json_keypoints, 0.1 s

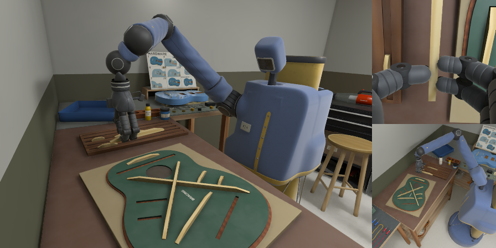R 770 -136 74, -3 -2 -100, 3 100 -2, 6, tips 0 -16 158, 15 13 160, -15 13 160. Base. Camera 1038 541 377, -60 -73 -33, -78 62 3
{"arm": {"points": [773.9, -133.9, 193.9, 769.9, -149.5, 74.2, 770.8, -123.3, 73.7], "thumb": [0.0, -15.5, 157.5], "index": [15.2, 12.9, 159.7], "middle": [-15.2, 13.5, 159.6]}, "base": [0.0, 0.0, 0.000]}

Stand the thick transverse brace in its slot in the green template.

{"arm": {"points": [784.3, -82.4, 191.8, 779.7, -95.0, 72.1, 780.1, -75.0, 71.6], "thumb": [0.0, -7.9, 153.5], "index": [15.2, 6.9, 156.7], "middle": [-15.2, 7.6, 156.6]}}
